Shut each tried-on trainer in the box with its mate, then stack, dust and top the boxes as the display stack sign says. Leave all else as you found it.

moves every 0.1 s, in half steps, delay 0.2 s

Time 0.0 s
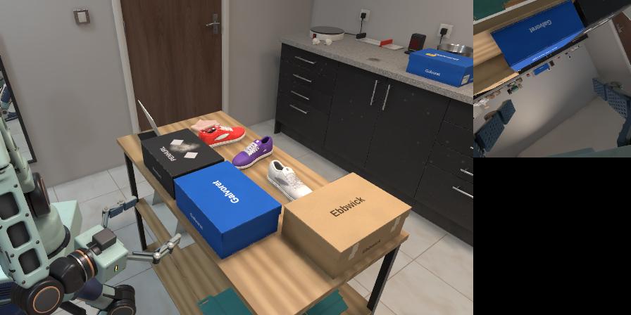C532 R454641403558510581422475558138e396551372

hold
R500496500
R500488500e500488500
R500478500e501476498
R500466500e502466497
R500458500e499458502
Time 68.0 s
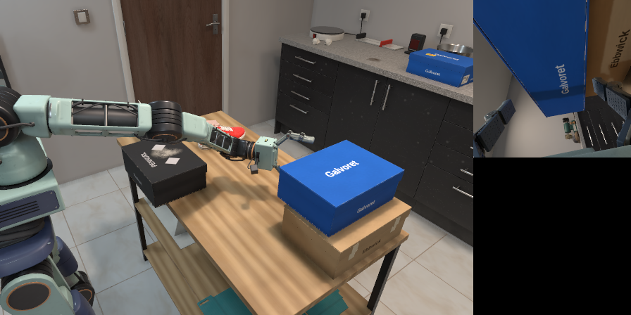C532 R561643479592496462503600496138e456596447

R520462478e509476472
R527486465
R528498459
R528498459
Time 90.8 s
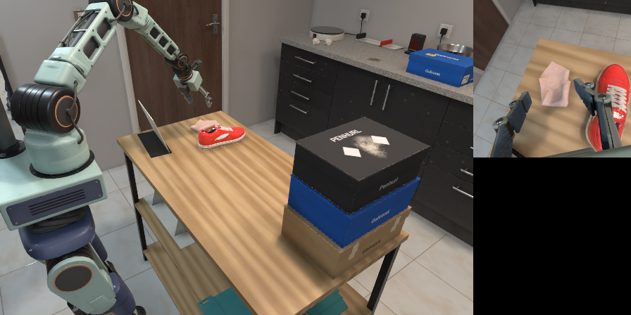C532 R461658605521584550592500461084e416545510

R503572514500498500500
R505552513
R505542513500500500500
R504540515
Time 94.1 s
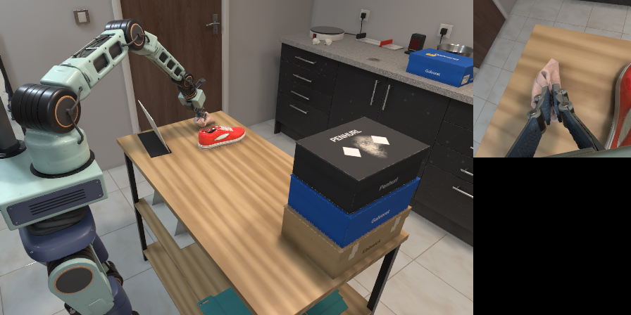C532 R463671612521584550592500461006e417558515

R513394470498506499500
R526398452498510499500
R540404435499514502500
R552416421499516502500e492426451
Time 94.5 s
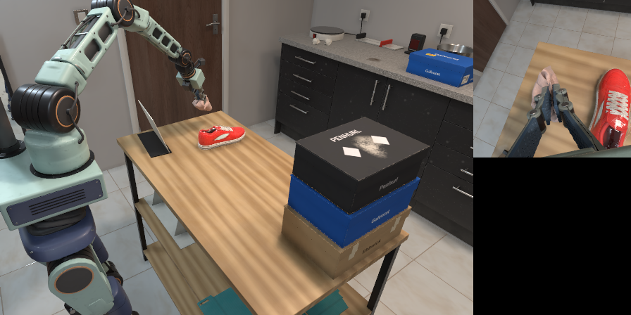C532 R466647606523584548590500457006e413540508

R560426413499518502500
R561434411499518502500
R563436408498520499500
R562438409498520499500
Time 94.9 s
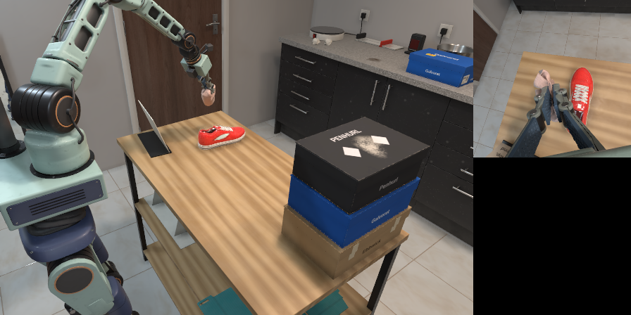C532 R477630588528584545584501446006e413524496

R562436409497520501500
R563436408499520502500
R562438409499518502500
R561436408498518499500
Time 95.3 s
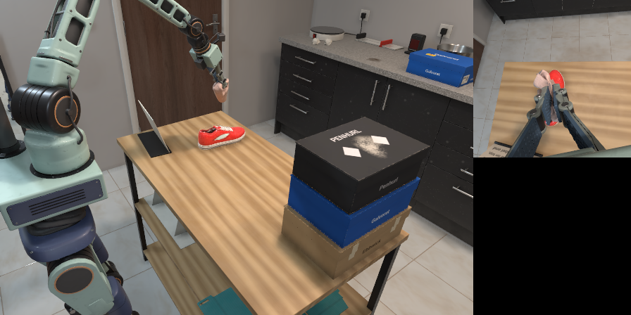C532 R491616568535585541575501434006e412514485

R562436409498520499500
R561436408499520502500e492476466
R562438409499520502500e495480468
R562442409498520499500
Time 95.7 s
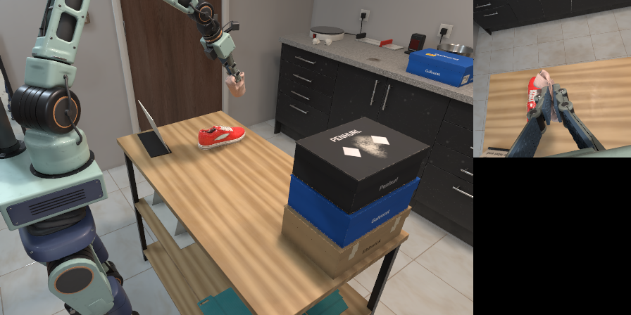C532 R506601545540585534564501423006e412507475

R567446405498520499500
R568450404500520500500
R571456403499522502500
R571462403497522501500
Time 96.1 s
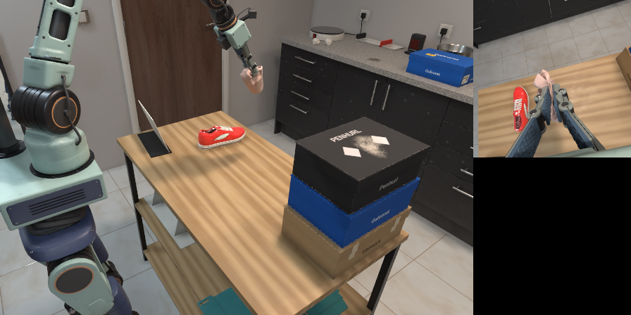C532 R518590527544585529554501416006e413504468

R574468403498522499500
R575474401500522500500
R577480402500522500500
R577486402498522499500e541518504
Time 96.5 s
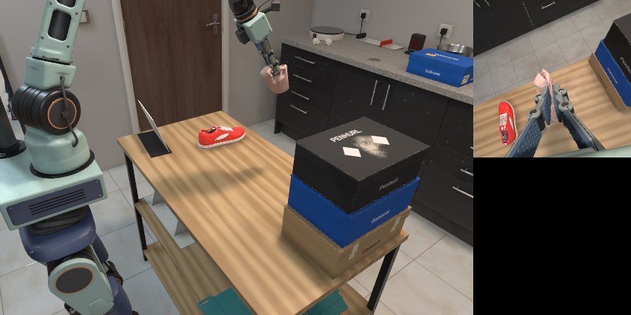C532 R534583506548585521539501408006e419504465

R580490402498522499500e547522506
R581492400500522500500e555524501
R581496400500522500500e558528496
R578496403498522499500e561532493
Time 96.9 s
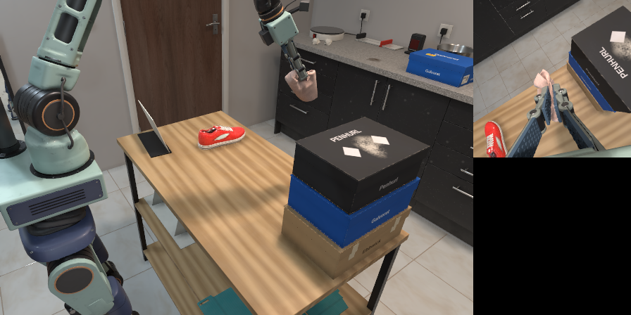C532 R551580485550586512523500403006e430509465

R574496410499522497500e560534490
R558496426501518498500e550530491
R539498449500512500500
R519498476
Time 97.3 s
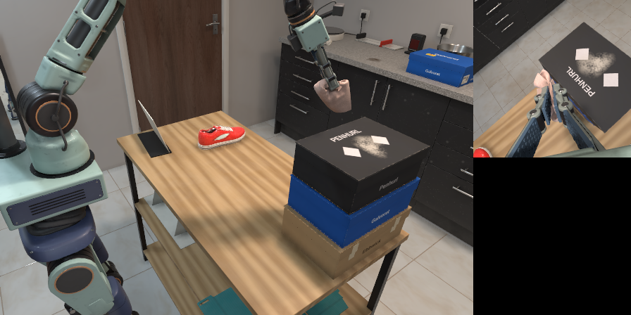C532 R567580465551586505508501400006e443516463

R507500493
hold
hold
hold
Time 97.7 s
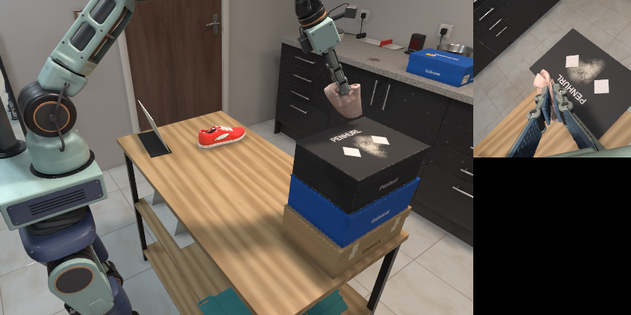C532 R569580462551586503506500400006e446518462

hold
hold
hold
hold
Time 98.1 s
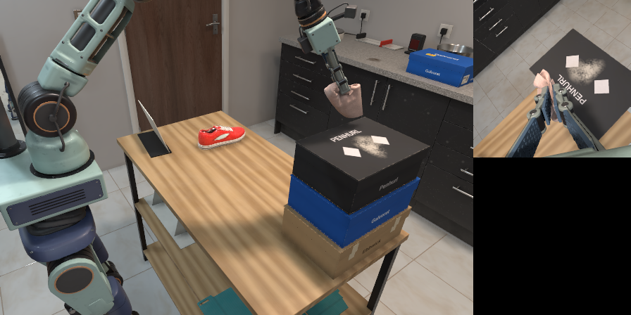C532 R569580462551586503506500400006e445518462

hold
hold
hold
R506532487
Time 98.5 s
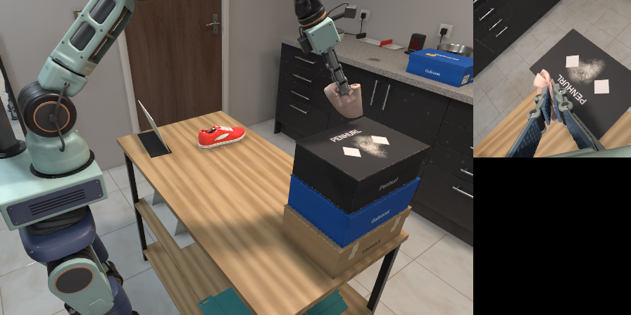C532 R569580462551586503506500400006e445518462

R511568474
R515588467
R514584469
R511566474500498500500
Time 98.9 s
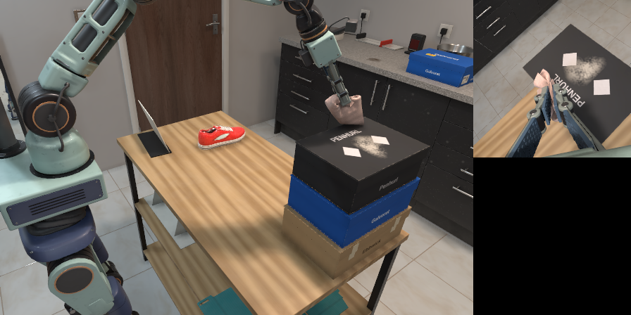C532 R571591458551586503506500400006e448520461

R510548478
R511536481
R509530487
R506518492
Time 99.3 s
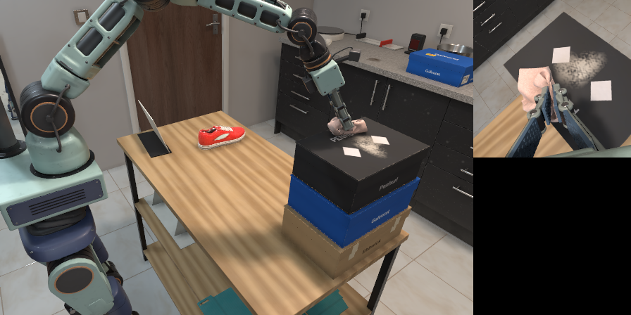C532 R574603453551586504507500400006e453523459

hold
R499506497
hold
hold
hold
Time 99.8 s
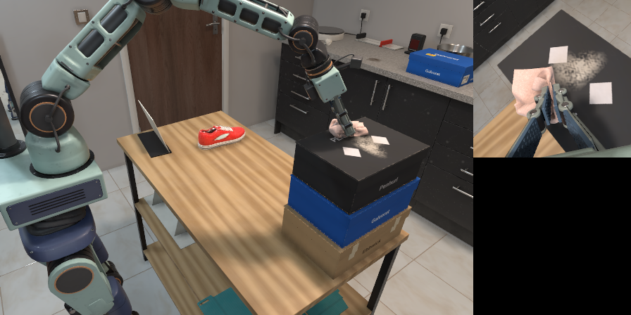C532 R575605452552586504507500400006e454524459

R511506481
R522508464
R529508454
R531508455
R531508455
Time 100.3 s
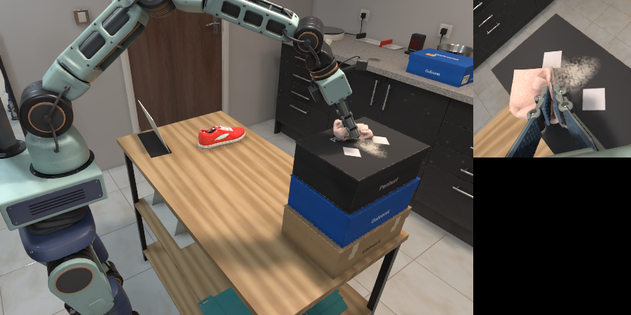C532 R578605446552586504507500400006e457526455

R530508453
R530508453
R529508454
R529508454
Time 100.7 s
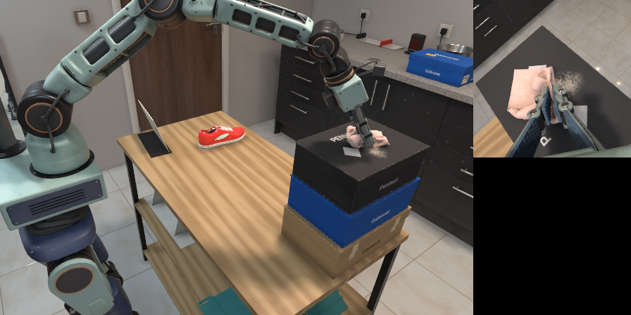C532 R585605435551586504507500400006e463531449

R532506454
R529506457
R525508464
R513506477
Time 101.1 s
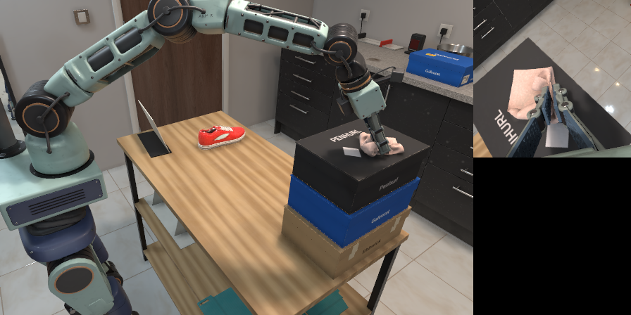C532 R591605427551586504507500400006e469538442

hold
R501508498
hold
hold
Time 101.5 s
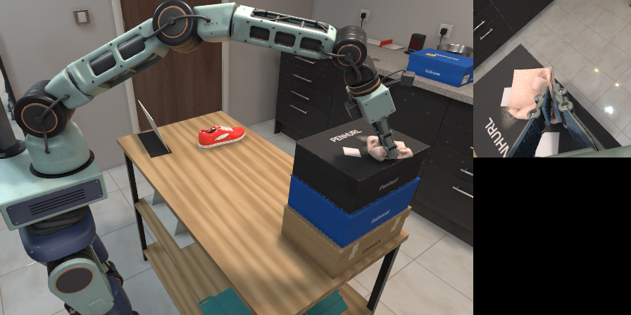C532 R592605424552586504507500400006e471540439

hold
R501508520
R500508539
R488508553e487488540
R476508556
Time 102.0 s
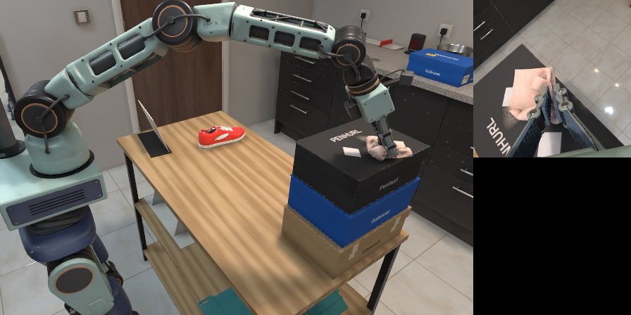C532 R592605429552585504507500400006e470540442

R470508555
R467508552
R467506552
R465508554
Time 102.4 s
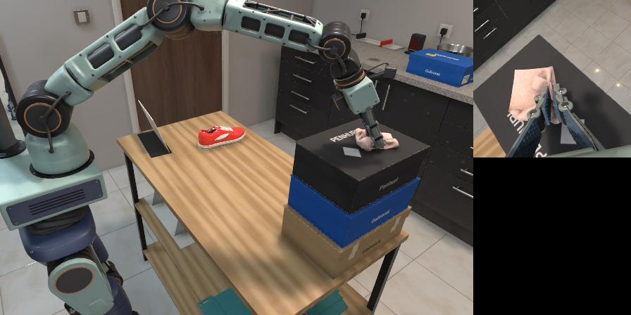C532 R587605438552585504507500400006e465533450

R468508553
R468504553
R473492554
R478472553
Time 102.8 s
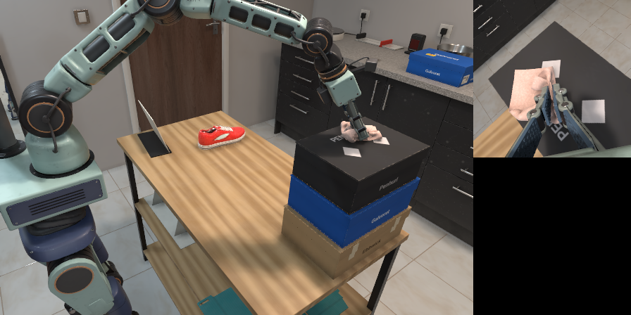C532 R579605451552585503507500400006e458528457

R487444551
R494424552
R496418555
R498422552
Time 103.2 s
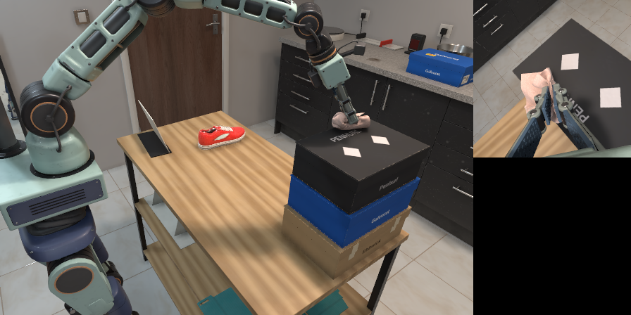C532 R577592462551586504507500400006e454525461

R499436540
R498454530
R499476516
hold
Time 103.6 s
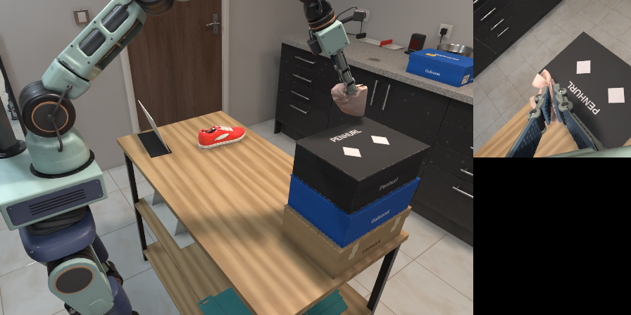C532 R577580470551586503507500400006e453525463

hold
hold
hold
hold
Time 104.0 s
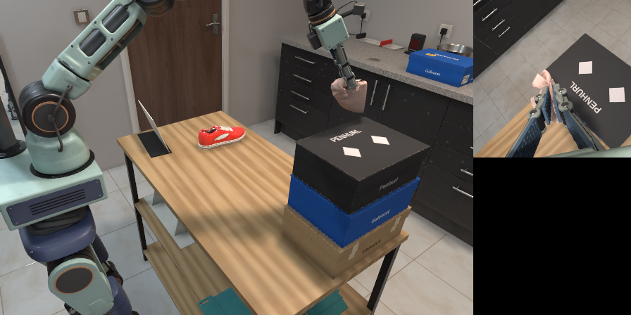C532 R577579470551586503507500400006e453525463

hold
hold
hold
R472504530500494500500e470482518
R444508561501486498500e444462529
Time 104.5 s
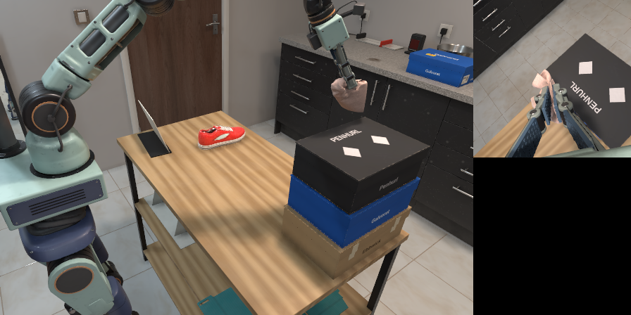C532 R577579470551586504507500400006e453525463

R423508583500482500500
R418510587500480500500
R420514585500480500500
R417516589500478500500
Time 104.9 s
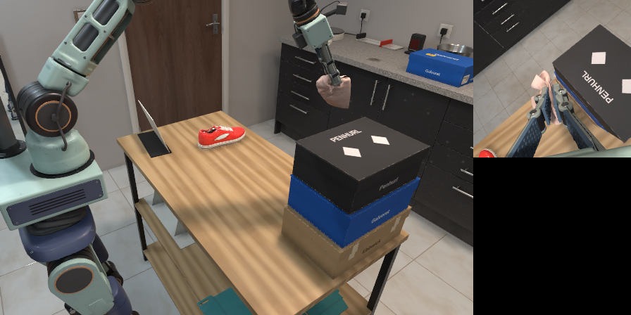C532 R564581484551585509517500402006e439516469

R416518590499478502500
R418522592499480502500
R422528589500480500500
R424532589502480501500e462490513
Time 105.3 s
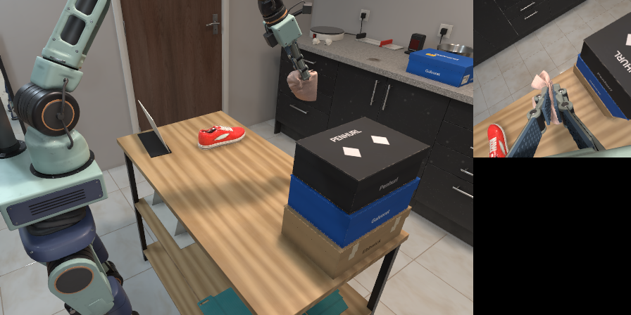C532 R546585503550585517533500406006e426510470

R426536590501480503500
R426540590499478502500
R426544590500478500500
R430548588502480501500
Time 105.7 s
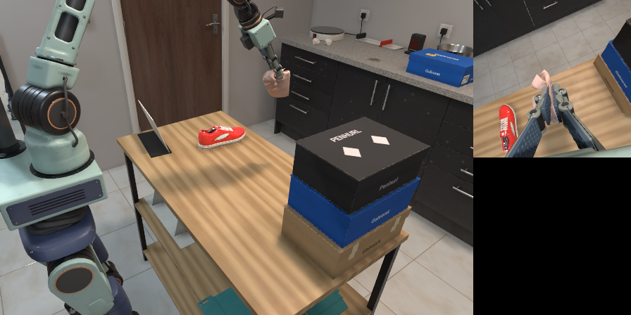C532 R530592523546585525547500412006e419508473

R433554587502480501500
R433558587500480500500
R434558586500482500500
R434558586500482500500
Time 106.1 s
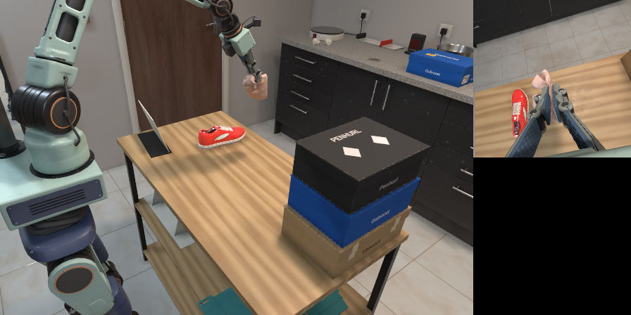C532 R514603542542585531560500420006e416510478

R437560585500482500500
R436560587503480499500
R434558586503480499500e497530539
R435558584502480501500
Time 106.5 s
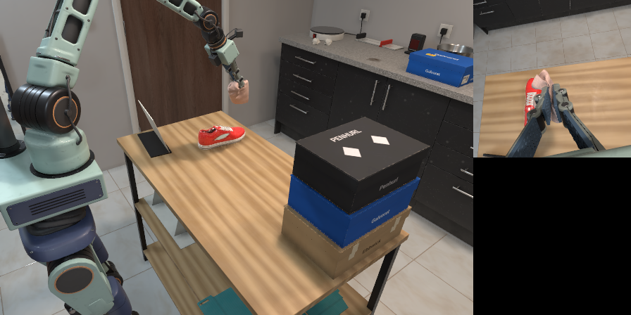C532 R500616560538585537570500429006e415515486

R434558586500480500500
R437560585501482498500
R434560586503482499500
R437558585502480501500
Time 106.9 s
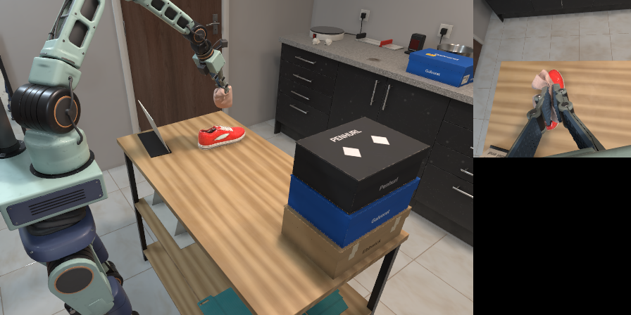C532 R484630581532585543581500441006e414524496

R438558584500480500500
R437562581500482500500
R441570576503484499500
R453578565503486499500
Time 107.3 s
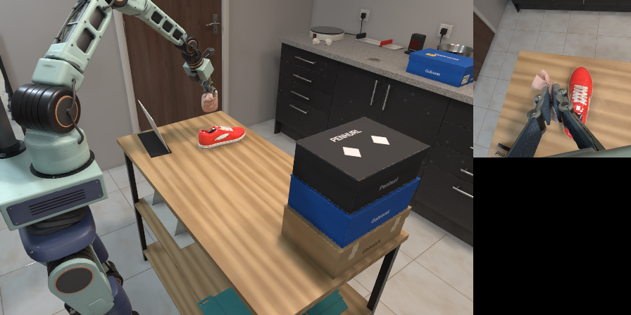C532 R472642597526585546587500451006e413536505

R469576549502488501500
R480570532500492500500
R491568520501496498500
R494570515
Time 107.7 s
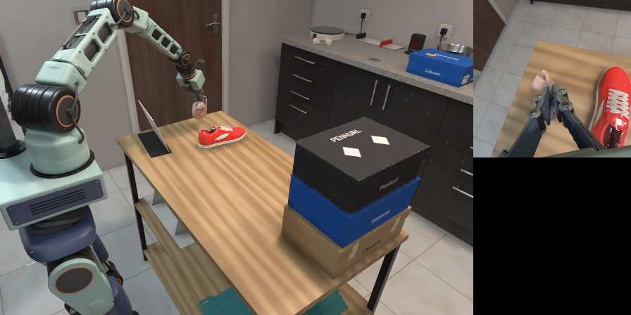C532 R463658610521585548592500460006e414550513

R499574509
R501570506
R502562504502498501500
R502550504502498501540
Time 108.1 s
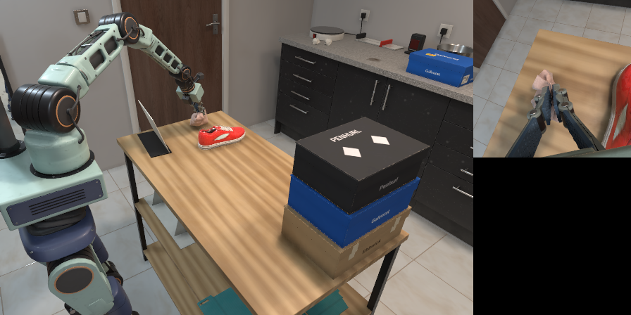C532 R462674613521585549592499461006e415563517

R503528499500500500540
R498510499500500500540
R499498502500500500537
R500500500500500500500
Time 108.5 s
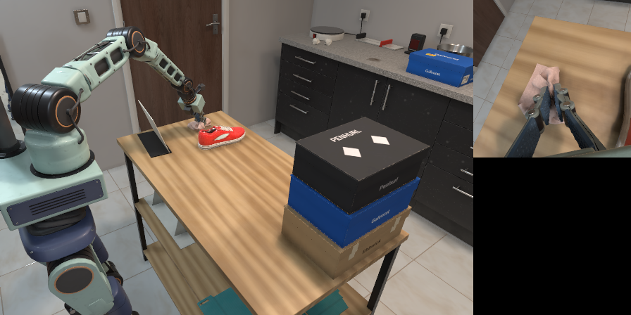C532 R462683613521585549592500461020e417568518

R500500500
hold
hold
hold
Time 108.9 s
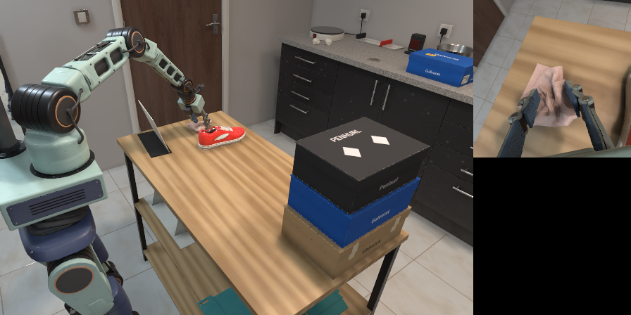C532 R462683614521585549592500461052e417568518

hold
R495462489500500500532
R491422477
R490396469500502500500
R492402458500506500540e465404473
R502418441499520502534e450412473
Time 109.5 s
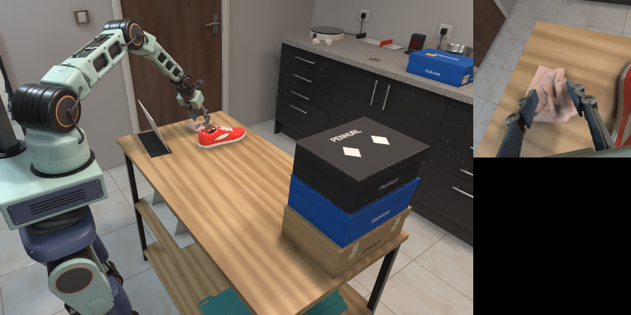C532 R461672610521584550592500461069e416554514

R514438420497534501500
R525462403496544502500
R531482398498550503500
R541500402497552501500
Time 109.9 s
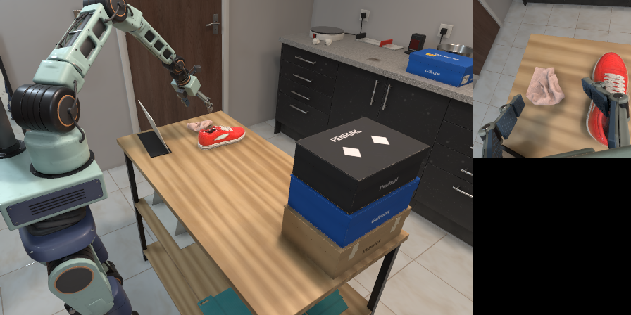C532 R462656596529585545584500446110e404537509

R546518412497550501500
R546542451497536501500
R543560486497518501500
R536562508
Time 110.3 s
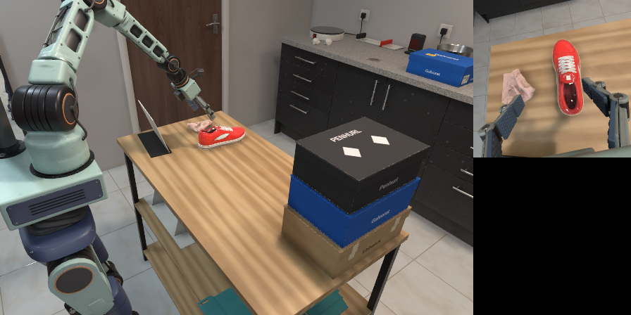C532 R471657577541585532560501420110e395539511

R525548513500502500500
R514526507
R503508502
hold
